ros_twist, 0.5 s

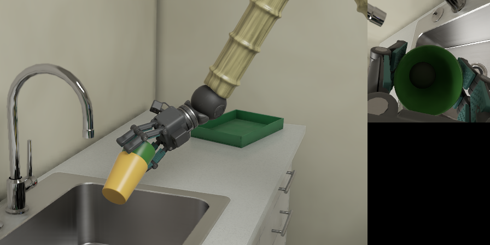R 774 -260 149, 71 54 -46, -15 -52 -84, 72. Camera 504 1054 598, 11 -96 -26, -99 -12 3

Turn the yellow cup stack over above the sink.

twist: {linear: {x: -0.010, y: 0.039, z: -0.001}, angular: {x: 0.14, y: -0.04, z: 0.03}}
gripper: {position: 0.066}
